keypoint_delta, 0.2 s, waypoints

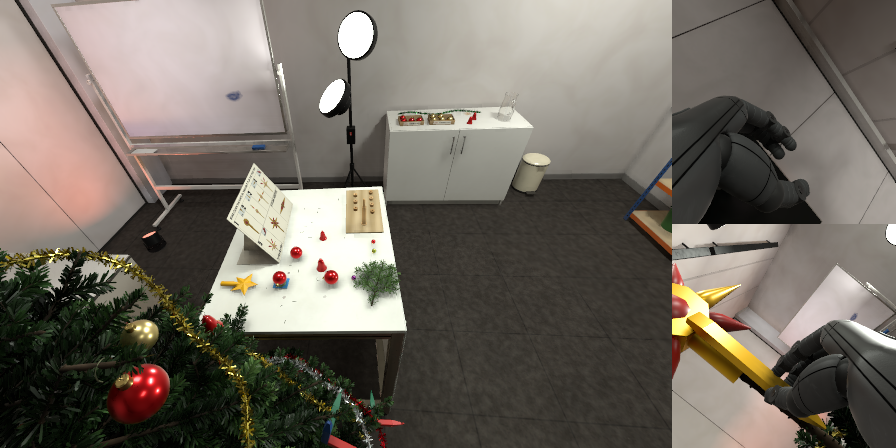R -439 69 77, -97 -17 16, 18 -11 98, 9, tips 14 33 105, 19 55 107, 2 54 107, -9 33 91, -21 42 88. L 89 476 -628, -85 -42 -32, -50 45 74, 28, tips 13 -19 104, 20 -59 105, 5 -60 105, -8 -34 55, -18 -33 50. Base. Camera 1916, -4 66 75, 100 7 0

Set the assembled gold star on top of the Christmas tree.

R501501500501501508498503492t500518493i499491498m501491497r500501500l500501500 L500500500500500500500500500t500500500i500500500r500500500l500500500 B500500500
